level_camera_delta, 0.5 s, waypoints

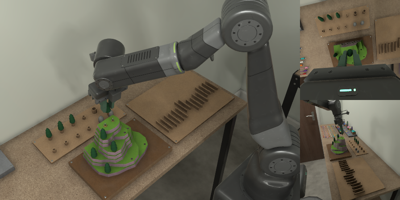R -140 769 794, -13 98 16, 78 0 62, 18. Base. Camera 972, 0 68 73, 100 1 0

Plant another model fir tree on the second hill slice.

R568544423500490499497
